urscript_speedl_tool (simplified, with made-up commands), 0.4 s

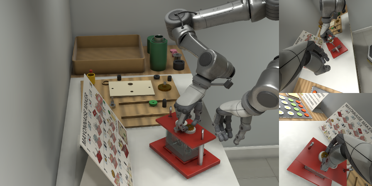R 171 791 1174, 5 100 1, -82 5 -57, 8, tips 17 33 121, 18 67 123, 7 48 68, -11 46 60. L 261 676 955, 0 100 -1, 60 0 -80, 14, tips 16 -35 134, 25 -66 135, 6 -66 135, -11 -66 131. Base. Camera 925, 0 49 87, 100 0 0

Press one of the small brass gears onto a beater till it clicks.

right: speedl(in_tool([-0.001, 0.000, 0.011, 0.00, 0.00, 0.00]), a=5)
right: rq_move(255)
right: set_thumb([0.004, 0.001, 0.003])
right: set_index([0.000, 0.000, 0.000])
right: set_middle([0.000, 0.000, 0.000])
right: set_ring([0.000, 0.000, 0.000])
left: speedl(in_tool([0.000, 0.000, 0.000, 0.00, 0.00, 0.00]), a=5)
left: rq_move(220)
left: set_thumb([0.000, 0.000, 0.000])
left: set_index([0.000, 0.000, 0.000])
left: set_middle([0.000, 0.000, 0.000])
left: set_ring([0.000, 0.000, 0.000])
set_base([0.000, 0.000, 0.000])
